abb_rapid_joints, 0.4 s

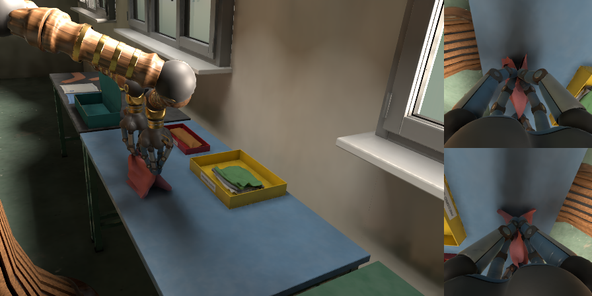R joints 32 73 -119 107 63 -70 -57, 539 -62 130, 0 0 -100, -78 63 0, 0, tips 0 -8 183, 10 1 184, 1 12 182, -13 -2 182. L joints 47 64 -115 113 55 -79 -54, 518 126 132, 0 0 -100, 63 78 0, 5, tips 0 11 180, 13 -1 180, 0 -14 178, -17 0 178. Torso joints 549. Base. Camera 104 -1315 808, 46 79 -40, 88 -48 6
T_ROB_R: MoveAbsJ [32.4,73.0,-118.5,107.2,63.3,-69.6,-57.1], vmax, fine, tool0;
T_ROB_R: g_MoveTo 0.4;
T_ROB_R: Set_thumb [0.0,-7.8,182.7];
T_ROB_R: Set_index [10.1,1.3,183.6];
T_ROB_R: Set_middle [0.9,12.2,182.1];
T_ROB_R: Set_ring [-13.4,-1.6,182.2];
T_ROB_L: MoveAbsJ [47.4,64.2,-115.4,113.2,55.5,-79.2,-54.0], vmax, fine, tool0;
T_ROB_L: g_MoveTo 5.3;
T_ROB_L: Set_thumb [0.0,10.6,179.8];
T_ROB_L: Set_index [13.0,-1.2,180.3];
T_ROB_L: Set_middle [-0.3,-14.3,178.1];
T_ROB_L: Set_ring [-16.9,0.2,178.0];
Set_torso [548.8];
Set_base [0.0,0.0,0.0];

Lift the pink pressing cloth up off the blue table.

T_ROB_R: MoveAbsJ [33.6,75.1,-116.2,110.1,65.4,-71.9,-55.7], vmax, fine, tool0;
T_ROB_R: g_MoveTo 0.0;
T_ROB_R: Set_thumb [0.0,7.3,175.6];
T_ROB_R: Set_index [-10.6,-0.1,173.3];
T_ROB_R: Set_middle [0.4,-6.7,171.8];
T_ROB_R: Set_ring [5.7,-0.3,171.9];
T_ROB_L: MoveAbsJ [46.5,66.5,-112.7,115.2,58.3,-81.4,-55.0], vmax, fine, tool0;
T_ROB_L: g_MoveTo 0.0;
T_ROB_L: Set_thumb [0.0,1.6,175.1];
T_ROB_L: Set_index [-3.1,0.2,171.5];
T_ROB_L: Set_middle [0.4,-4.2,172.0];
T_ROB_L: Set_ring [-7.3,-0.5,172.8];
